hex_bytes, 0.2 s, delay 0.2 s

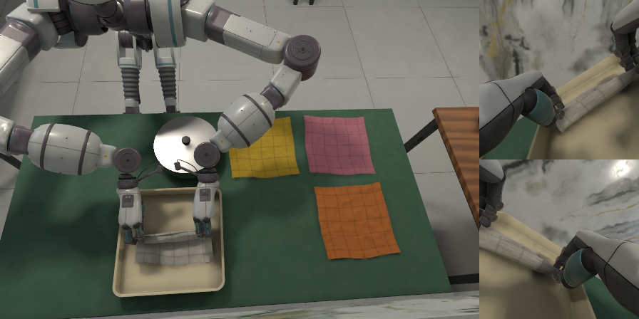R -275 1002 186, 3 87 -49, 5 -49 -87, 0, tips 21 49 151, 30 66 155, 6 65 153. L -66 996 206, 3 87 -49, -6 49 87, 0, tips 22 -53 151, 29 -70 154, 6 -67 153. Base. Camera 1850, 5 90 42, 100 -5 0

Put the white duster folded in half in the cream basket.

7F37D18297D07F07EBFFF80080080080080080080080080080184082C84A7F380AFFF800800800800800800800800800800800800
